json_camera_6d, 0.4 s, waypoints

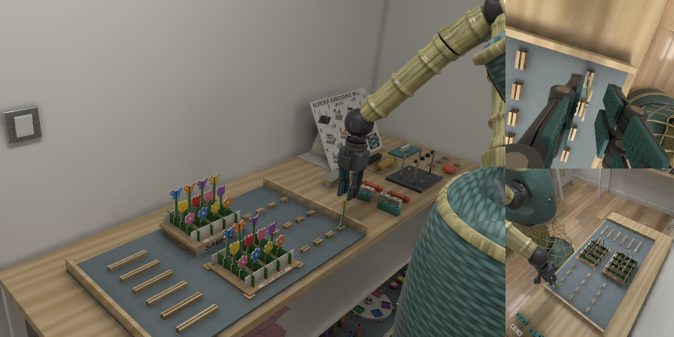R 304 72 1493, -6 90 42, 71 33 -62, 24. Base. Camera 833, 5 -91 -42
{"arm": {"position": [0.304, 0.072, 1.493], "rotation": [0.703, -0.265, 0.660, 0.709, 0.335, -0.621], "gripper": 0.024}, "base": [0.000, 0.000, 0.000]}

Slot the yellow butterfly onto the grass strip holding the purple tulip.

{"arm": {"position": [0.302, 0.101, 1.507], "rotation": [0.706, -0.256, 0.661, 0.706, 0.333, -0.625], "gripper": 0.015}, "base": [0.000, 0.000, 0.000]}
